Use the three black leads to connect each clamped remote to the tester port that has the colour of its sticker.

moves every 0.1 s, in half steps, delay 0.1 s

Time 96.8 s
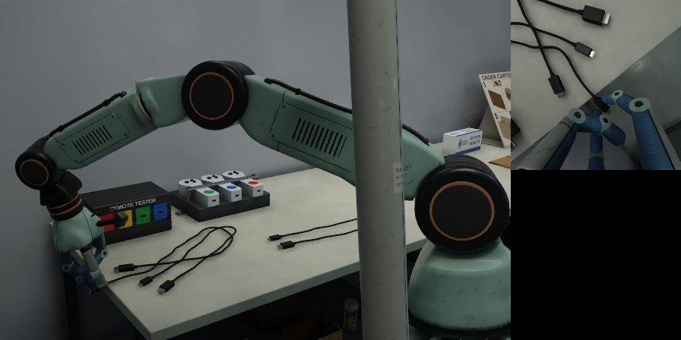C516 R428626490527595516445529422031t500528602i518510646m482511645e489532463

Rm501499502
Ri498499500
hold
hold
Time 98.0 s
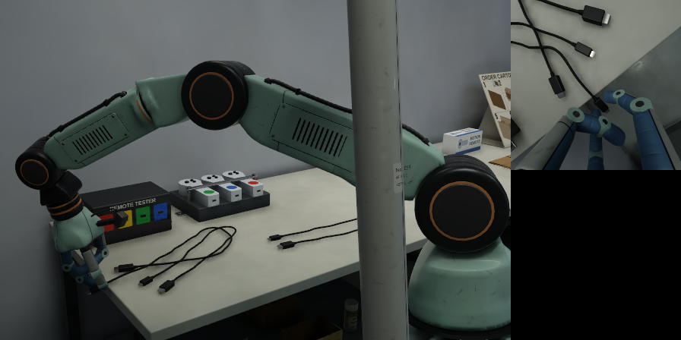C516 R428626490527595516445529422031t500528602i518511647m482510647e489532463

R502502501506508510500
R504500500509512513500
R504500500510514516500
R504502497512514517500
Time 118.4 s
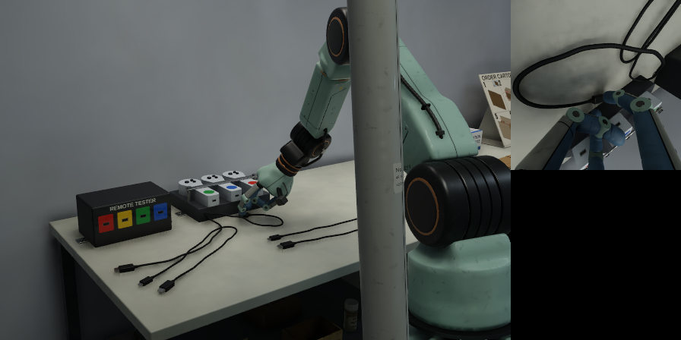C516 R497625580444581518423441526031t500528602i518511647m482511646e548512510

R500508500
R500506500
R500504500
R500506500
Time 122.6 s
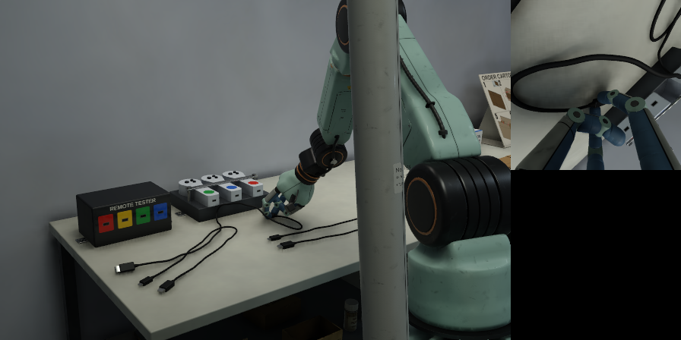C516 R513628581455581538439441553020t500528602i514503645m489505646e552507507

R519500507501532498500
R518502509500530500500
R516502508500530500500
R516500508501530498500
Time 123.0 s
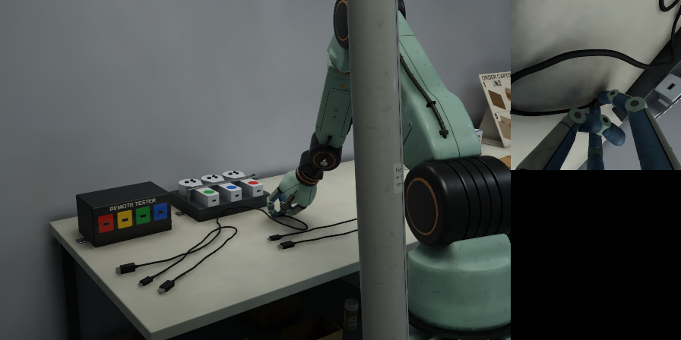C516 R518628582465581548453441566020t500528602i514503645m489505646e551505505

R517500511501530498500
R519500512500530500500
R519500512497528501500
R512500508497518501500
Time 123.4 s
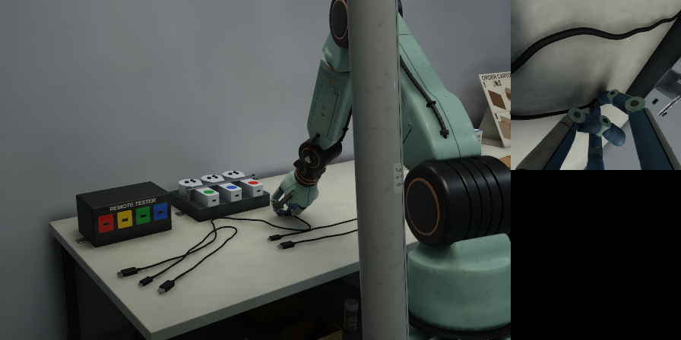C516 R522628584477581554469441575020t500528602i514503645m489505646e549504504

R503500504500506500500
R501500503
hold
hold
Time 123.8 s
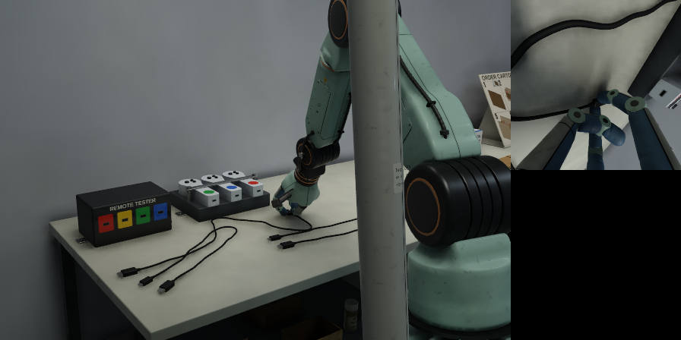C516 R523628585481581555475442577020t500528602i514502645m489505646e548504504

Ri507504500m491505500
Ri512507499m489506498
Ri511507498m489506498
Ri506506501m492505500
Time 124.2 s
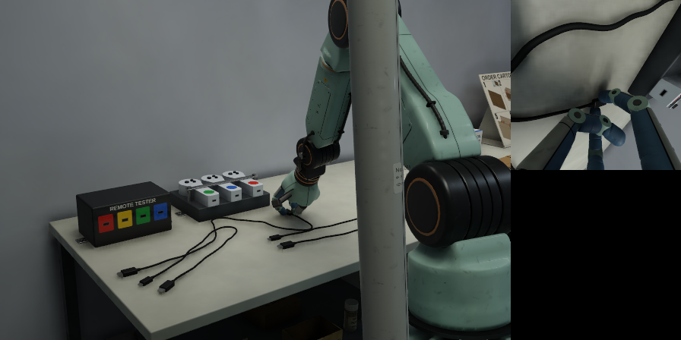C516 R523628585481581555475442577027t500528602i518505645m484508645e548504504

Ri498503502m499501502
Ri495501502m503500502
Ri494500501
Rm503499501
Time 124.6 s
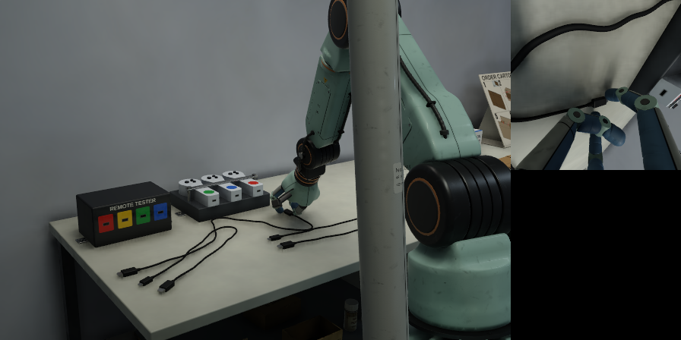C516 R523628585481581555475442577035t500528602i522511646m479511646e548504504

hold
hold
R498502499
R496502498
R495502497
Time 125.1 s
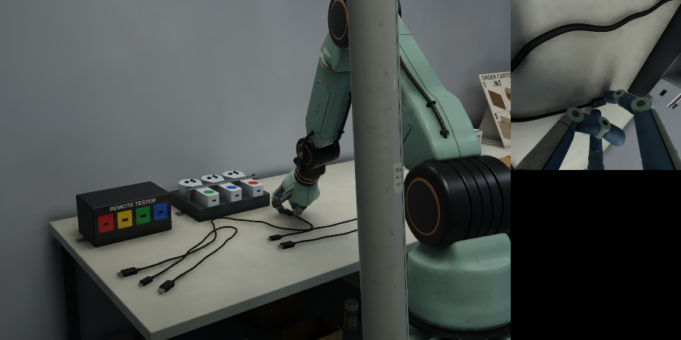C516 R523628585481581555475442577031t500528602i518510646m482511647e548504504

R493502496
R494500495499500502500
R494500495
R494500495500498500500
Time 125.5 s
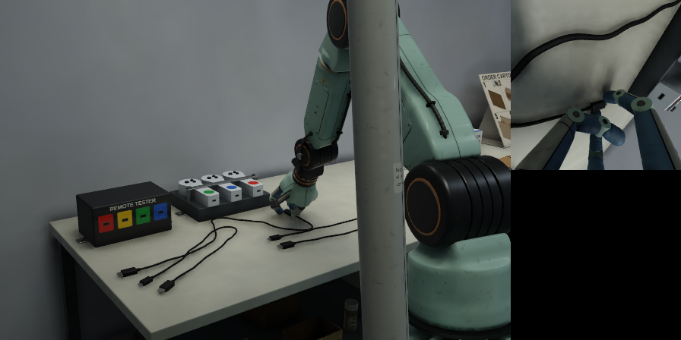C516 R522628584480581555475442577031t500528602i518510646m482511647e548504504

R494500495
R493498496
R493498496499500502500
R494500495
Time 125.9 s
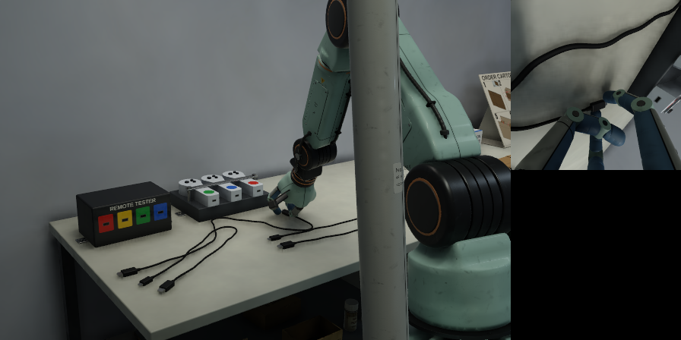C516 R521628583480581555474442577031t500528602i518510646m482511647e547504503

R496500496
hold
R498500499
hold
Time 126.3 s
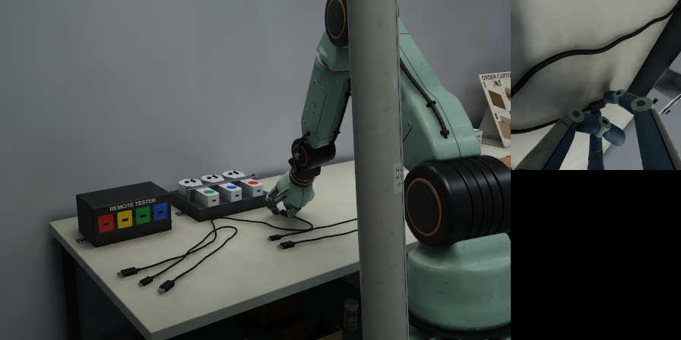C516 R520628583479581554475442577031t500528602i518510646m482511647e547504503

hold
hold
hold
R500494500502494496500
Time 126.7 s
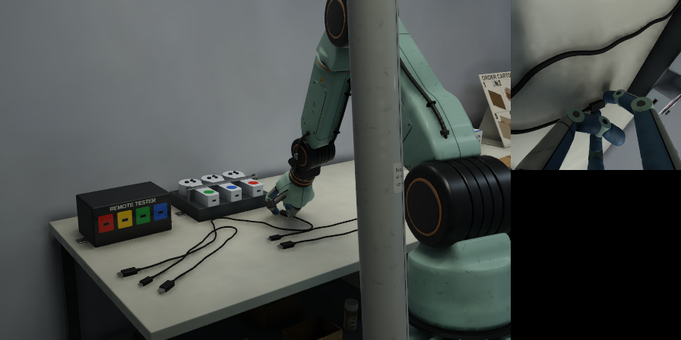C516 R519628583479581554475442577031t500528602i518510646m482511647e547504503

R500488500503486495500
R502484501504482497500
R504484502502480496500
R504488502497480496500
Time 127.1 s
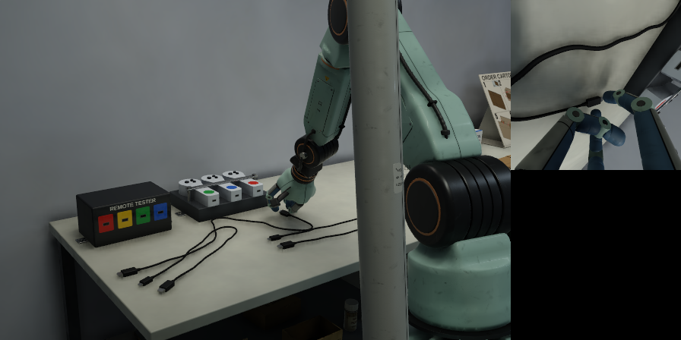C516 R520625583476581554465441573031t500528602i518510646m482511647e548503502

R500492504495478497500
R500494504495476497500
R500494504494472495500
R502492505492470494500
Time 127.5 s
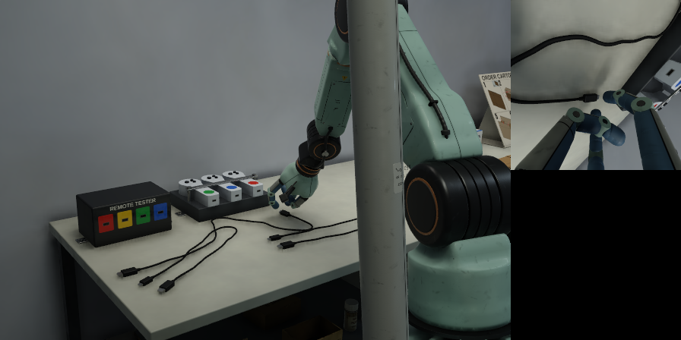C516 R520623584470583547452444568031t500528602i518510646m482511647e551502503

R502492505490470493500
R503494504488474492500
R499498502484488487500
R496498503480500481500
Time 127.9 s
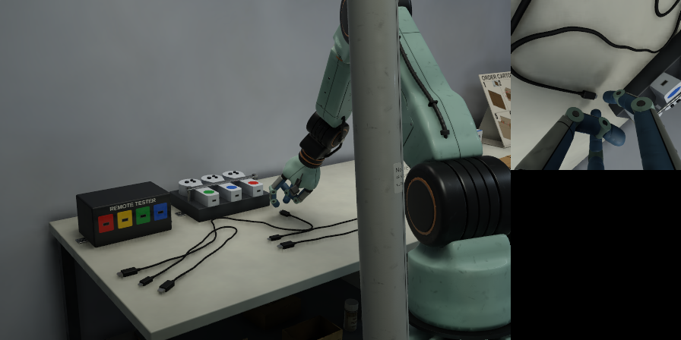C516 R520621585466588534436452560031t500528602i518510646m482511647e553503504

R496496503479506480500
R498496504479508480500
R498498504481506479500
R497496505481506479500
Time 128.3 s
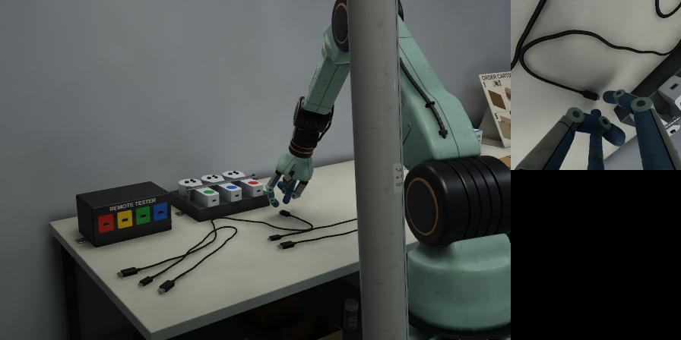C516 R519621585480596521433472569031t500528602i518510646m482511647e550506506

R497496505480506481500
R496496504480506481500
R496498504479506480500
R496498503482506482500
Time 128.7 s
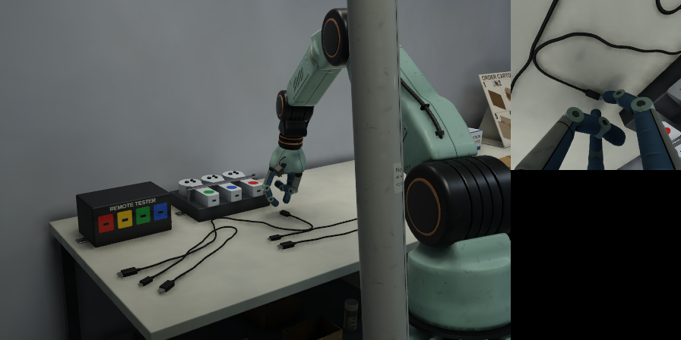C516 R519620586495600507434492574031t500528602i518510646m482511647e546513510

hold
hold
hold
hold
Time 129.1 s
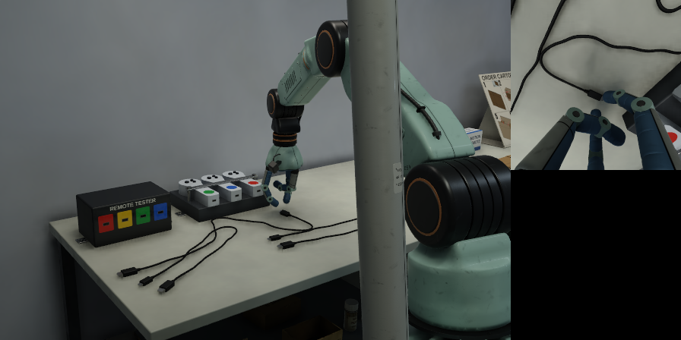C516 R519620586502600501435500576031t500528602i518510646m482511647e544518512

R503502499
R507506495499498502500
R508508493
R508508493499496502500
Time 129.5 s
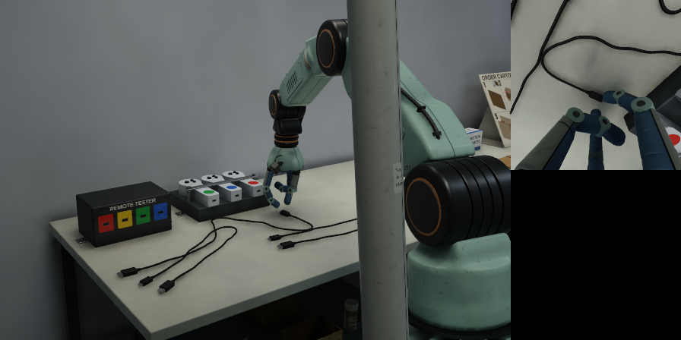C516 R520621585501600501434500575031t500528602i518510646m482511647e544517512

R508510493
R508512493497496501500
R504512496
R504510497
